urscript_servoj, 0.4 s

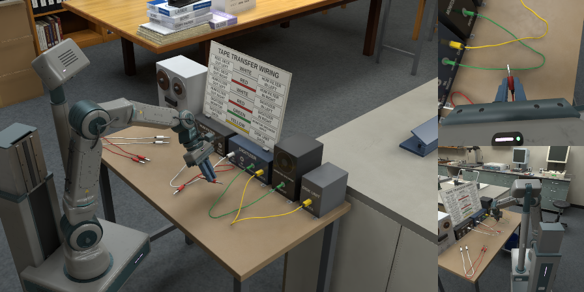R joints -55 7 10 110 -36 57 90, 354 360 77, 50 -5 -86, -12 -99 -1, 12. Torso joints 293. Base. Camera 976 -922 1086, -36 77 -53, 91 41 -1
servoj([-0.9556, 0.1272, 0.1733, 1.9197, -0.6277, 1.0021, 1.5705])
rq_move(226)
set_torso([0.293])
set_base([0.000, 0.000, 0.0000])

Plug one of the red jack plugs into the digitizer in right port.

servoj([-0.8750, 0.1002, 0.2202, 1.9569, -0.5168, 0.7145, 0.9719])
rq_move(255)
set_base([0.000, 0.000, 0.0002])
